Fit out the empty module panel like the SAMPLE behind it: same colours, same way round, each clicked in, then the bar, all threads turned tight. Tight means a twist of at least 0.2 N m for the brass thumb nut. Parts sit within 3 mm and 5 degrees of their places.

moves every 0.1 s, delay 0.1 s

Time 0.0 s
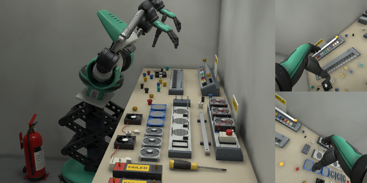C518 R535582690500600500598500481096t515488623i521606624m504606625r487607622l472604602e462593659 L548575781500600500402500519096t515512623i521394624m504394625r487393622l472396602e513575856

hold
Lm500502500
Li498500500m500519499r500511501l500502501
Li496500500m500544485r500542494l502524507
Li495500500m502555462r502563467l506554496
Lm502541456r503551448l507561468
Li498500500m502518469l504538454
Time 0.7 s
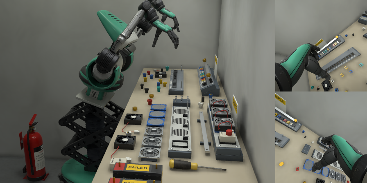C518 R535582690500600500598500481096t515488623i521606624m504606625r487607622l472604602e462593659 L548575781500600500402500519073t515512623i516395624m505452591r489457591l477450598e513575856

Ll502511463
Lm500501493l500500484
Lr500500495l501500494
Rm500498500
Ri498500500m500481499r500489501l500498501 Lr500499497
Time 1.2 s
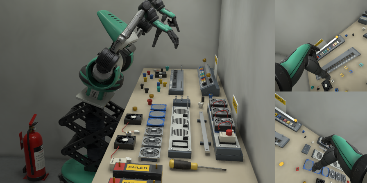C518 R535582690500600500598500481096t515488623i521606624m504606625r487607622l472604602e462593659 L548575781500600500402500519072t515512623i515395624m506457575r490460567l479461560e513575856

Ri496500500m500456485r500458494l502476507
Ri495500500m502445462r502437467l506446496
Rm502459456r503449447l507439468
Ri498500500m502482469r502476456l505461455
Rr501496479l501489465
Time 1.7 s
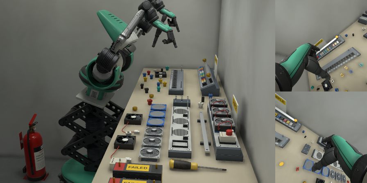C518 R535582690500600500598500481071t515488623i516604624m506544582r490540574l479538577e462593659 L548575781500600500402500519072t515512623i515394624m506457575r490460567l479461559e513575856

Rm500499493l500501483
Rr500500498
R499496500r500501496l501500497 L499496500e504501498
R497489501500500499500e506497500 L497489501500500499500e510500495
R496481501r500500498e509491500 L496481501e511494493
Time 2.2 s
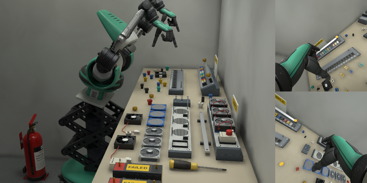C518 R534580690500600500598500481072t515488623i516605624m506544575r490540567l479539560e462592659 L548573781500600500402500519072t515512623i515394624m506457575r490460567l479461559e515575854

R496475500r500500499e508484502 L496475501e510489492
R497470500e507479504 L497471500e508485489
R499473500e504478504 L499473500e504484492
R501477500e501479503 L501477500500500500500e500482495
R501480500e499480502 L502480500e498482498
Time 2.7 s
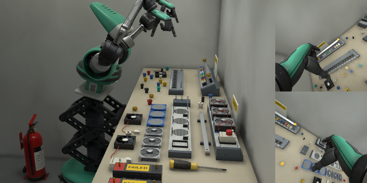C518 R533566690500600500598500481072t515488623i516605624m506543575r490540566l479539560e465582661 L546559781501600500402501519072t515512623i515394624m506457575r490460567l479461559e518567850

R501479500e500480503 L501480500e497481498
R501481500e499481502 L500481500e497481499
R501480500e500481503 L501480500e497481498
R502481500e500482503 L502481500e497482498
R502485499e502485502 L503484500e498484498
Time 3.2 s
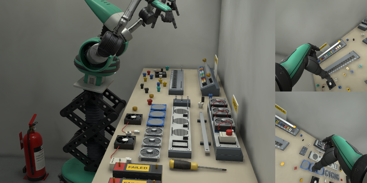C518 R534555690500600500598500481072t515488623i516605624m506543575r490540566l479539560e465572663 L547548781501600500402501519072t515512623i515394624m506457575r490460567l479461559e516557849

R503490499e500488500 L503490499500500501500e499486501
R503496500500500501500e501494500 L503497499
Re503499501
hold
hold
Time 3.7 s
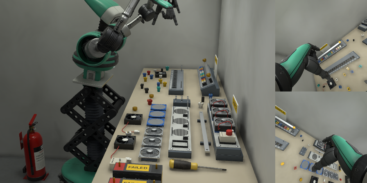C518 R535553690499600500598501481072t515488623i516605624m506543575r490540566l479539560e466569663 L548546781499600500402499519072t515512623i515394624m506457575r490460567l479461559e516554850

hold
R498499500
R499499501
R500500503503500499500
R502502506506501499500
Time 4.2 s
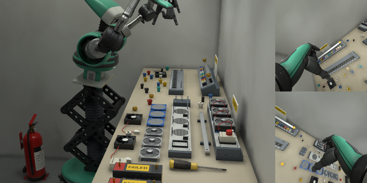C518 R535553691500600502598500481072t515488623i516605624m506543575r490540566l479539560e466569663 L548546781500600500402500519072t515512623i515394624m506457575r490460567l479461559e516553850

R503503510509501499500
R503503514512501498500e496502497
R503503517516502498500e493504495
R503502520520503499500e494506495
R502502524524503501500e495508495
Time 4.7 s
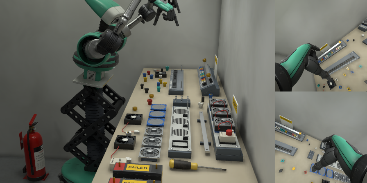C518 R537555699503597526598503478072t515488623i516605624m506543575r490540566l479539560e464572661 L548546781500600500402500519072t515512623i515394624m506457575r490460567l479461559e516553850

R501500527527503502500e495509495
R499497529531504504500e493510494
R497494530535506506500e494511494
R495490530538507509500e491512493
R493486529541507513500e490512493
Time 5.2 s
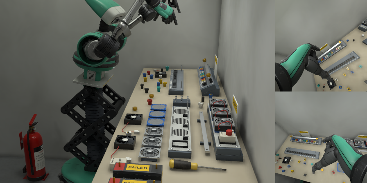C518 R536552716501567574594524476072t515488623i516605624m506543575r490540566l479539560e461577658 L548546781500600500402500519072t515512623i515394624m506457575r490460567l479461559e516553850

R491480527544507518500e488512493
R490475522547507522500
R490471517549506527500
R492468509550506532500
R494467501551504536500
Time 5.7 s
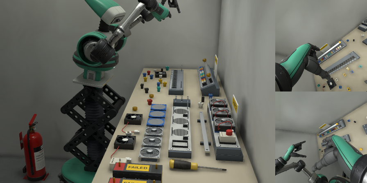C518 R532538728501497600575566501072t515488623i516605624m506543575r490540566l479539560e456582656 L548546781500600500402500519072t515512623i515394624m506457575r490460567l479461559e516553850

R497467494552503540500
R501470486553501544500
R505474479554498548500
R511478473556495549500
R518482473556494544500
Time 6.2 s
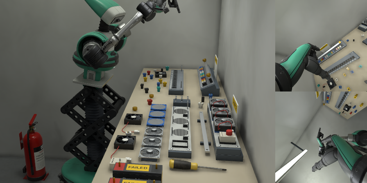C518 R534520720539428558517567572072t515488623i516605624m506543575r490540566l479539560e448588653 L548546781500600500402500519072t515512623i515394624m506457575r490460567l479461559e516553850

R524489477551497536500e492504498
R529500481545501532500
R532513482541504532500
R533528483538505534500
R532543485535505536500
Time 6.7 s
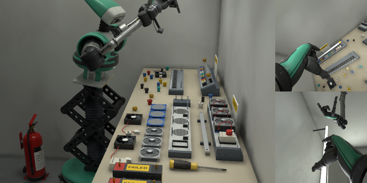C518 R550521705583445496498489599072t515488623i516605624m506543575r490540566l479539560e444591652 L548546781500600500402500519072t515512623i515394624m506457575r490460567l479461559e516553850

R528555489532506538500e500505500
R522565494528506539500e500505500
R514574497526506540500e499506500
R505576494527508541500e495503499
R497578489529511541500
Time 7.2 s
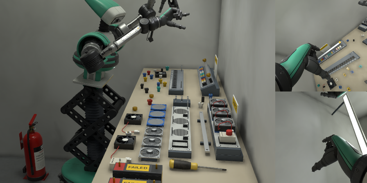C518 R562561699592528473538445574072t515488623i515606624m506543575r490540566l479539560e443593652 L548546781500600500402500519072t515512623i515394624m506457575r490460567l479461559e516553850

R489575485530514540500
R482571486528516537500
R477564488525517534500
R473557491522517531500
R472549493518517528500
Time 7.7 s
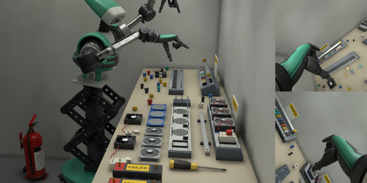C518 R550599693547586483586459530072t515488623i515606624m506543575r490540566l479539560e437594652 L548546781500600500402500519072t515512623i515394624m506457575r490460567l479461559e516553850

R471542495515516526500
R472535497512514522500
R475528498509513519500
R478522498507511516500
R482516499505508512500
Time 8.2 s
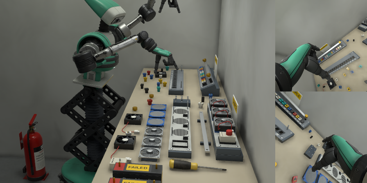C518 R536617692512599495599488502072t515488623i515606624m506543575r490540566l479539560e435594652 L548546781500600500402500519072t515512623i515394624m506457575r490460567l479461559e516553850

R487511499504506509500
R492506500502504506500
R497502500
R499500500
hold
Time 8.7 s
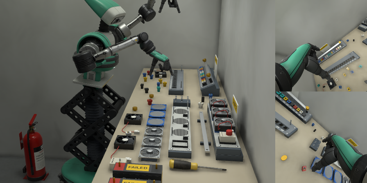C518 R530621692500600500600500493072t515488623i515606624m506543575r490540566l479539560e434594652 L548546781500600500402500519072t515512623i515394624m506457575r490460567l479461559e516553850

hold
R503502507t500501500i500499500 L504506501t500499500i500501500e499501506
R506506516t500506502i500494502 L509515503500501500500t500494502i500506502e498502513
R511511529t500512501i500489501 L516527506500502500500t500488501i500511501e496505522
R515515540t500515501i500485501 L522538509500502500500t500485501i500515501e494507527
R518519549i500488500e550524510 L528546511500503500500i500512500e498517527
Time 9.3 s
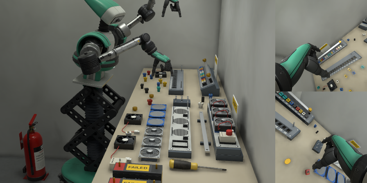C518 R534625703500600500600500494054t515499625i516593626m506543575r490540566l479539560e445597652 L554557783500600500402500521054t515501625i516407626m506457575r490460567l479461559e514555858

R520519552t500510500i500490500e554525516 L531550511500503500500t500490500i500510500e503525523
R519519550501500500500t500512500i500488500e551521520 L532553510500503500500t500488500i500512500
R517516545t500513500i500489500 L532553510500503500500t500487500i500512500
R512512534t500510500i500489500 L531553511500504500500t500490500i500511500
R507508522t500509500i500495500 L530552511499504499500t500491500
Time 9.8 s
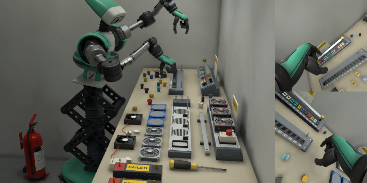C518 R544634727499600500600501494028t515516625i516576626m506543575r490540566l479539560e469608661 L571584788499600501404499527028t515484625i516424626m506457575r490460567l479461559e517570867

R503503510t500501500i500495500 L530553511500503499500t500492500i500505500
Rt500503500i499497500 L530552511500503500500t500498499i500505499r500500499
R500500499t500503499i500495499 L529548510500503500500t501483495i502522494m500500497r500500497l500499499
Rt501517496i501483496m500500497r500501498l500500498 L526543509500502499500t500499500i500501500m500500499r500500499l500499500
Rt500503499i500496499m500500499r500501500l500500499 L519532506500502499500t501484496i501513496m500500499r500500499l500500499
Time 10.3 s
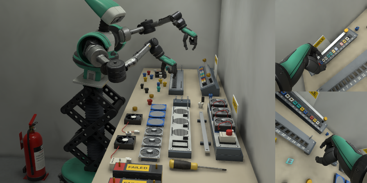C518 R545636729500600500600500494020t515522624i515570625m506543574r490540566l479539560e472609663 L585608793499600501405499532007t516471622i517440623m506457573r490459565l479461559e518581871

Rt499498501i499504501m500500501 L512520504t499506502i498490503m500500502r500500501l500500501
Rt499493502m500500502r500500501l500500501 L505509502
Ll500500501
hold
hold
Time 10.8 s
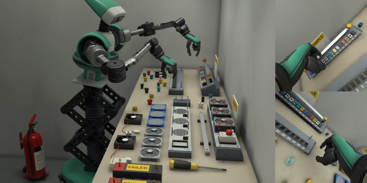C518 R545636729500600500600500494019t515523624i515571625m506543575r490541566l479539560e472609663 L589616794500600500406500534016t515475624i515431626m506457575r490460566l479461560e519585872

L500500500
B494497506
B483491515
B471484526
B462478535
B456474542
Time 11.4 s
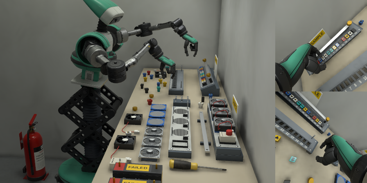C518 R539636733499600500600501499019t515523624i515571625m506543575r490541566l479539560e468609662 L581617800499600500404499528016t515475624i515431626m506457575r490460566l479461560e501585874

B452472545
B451472545
B454473543
B460476538
B468482530
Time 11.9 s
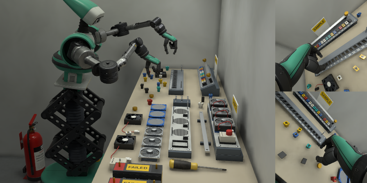C518 R520635739500600500599500513019t515523624i515571625m506543575r490541566l479539560e462609659 L551616811500600500401500514016t515475624i515431626m506457575r490460566l479461560e467585873

B479488520
B491495510
hold
hold
hold
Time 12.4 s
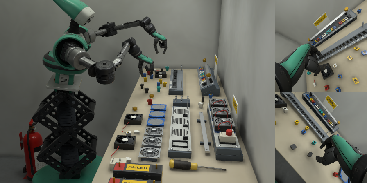C518 R513636741500600500598500520019t515523624i515571625m506543575r490541566l479539560e459609658 L539616815500600500400500508016t515475624i515431626m506457575r490460566l479461560e450585872

hold
hold
hold
hold
hold
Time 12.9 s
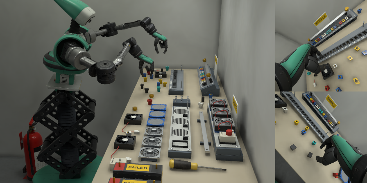C518 R512635741500600500598500520019t515523624i515571625m506543575r490541566l479539560e459609658 L539616815500600500400500508016t515475624i515431626m506457575r490460566l479461560e450585872

hold
hold
R500504500 L499506500
R501509501 L500516501
R501512502 L501530502
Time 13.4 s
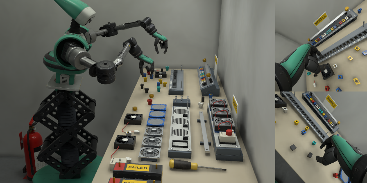C518 R513637741500600500598500520019t515523624i515571625m506543575r490541566l479539560e459609658 L539618815500600500400500508016t515475624i515431626m506457575r490460566l479461560e450586872

R501513503 L501540502
R501513502500499500500 L500546502
R501511502 L500544502e497514503
L500534501e498509502
L500522501
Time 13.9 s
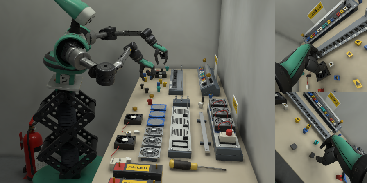C518 R513643742500600500598500521019t515523624i515571625m506543575r490541566l479539560e459612658 L539639817500600500400500508016t515475624i515431626m506457575r490460566l479461560e449594874

L500511500
L500503500
hold
hold
hold
R499505500 L499504500
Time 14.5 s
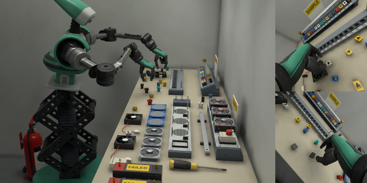C518 R513643742500600500598500521019t515523624i515571625m506543575r490541566l479539560e459612658 L539643817500600500400500508016t515475624i515431626m506457575r490460566l479461560e449595874

R498511500 L499510500
R497518499 L499517499500499500500
R497523499 L499521499
R498524500 L499522499
R499520500 L499519500
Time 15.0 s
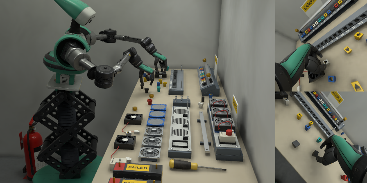C518 R512653742500600500598500521019t515523624i515571625m506543575r490541566l479539560e456615657 L539652816500600500400500507016t515475624i515431626m506457575r490460566l479461560e449598874

R500514500 L499514500
R499509500 L500508500
L500503500
hold
hold
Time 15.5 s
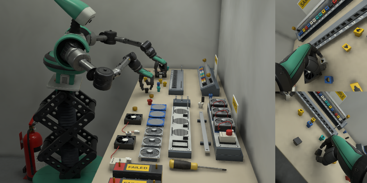C518 R512657742500600500598500521019t515523624i515571625m506543575r490541566l479539560e456617657 L539656816500600500400500507016t515475624i515431626m506457575r490460566l479461560e449600874

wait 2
R500500499t500506500i500495500 Lt500494500i500507500
hold
R500500500t500506500i500494500 Li500507499
Rt500505500i500494500 Lt500496500i501507500
Rt500504500i500494500 Lt500496500i501506500
Rt500503499i500496499 Lt501496499i501505499m500500499
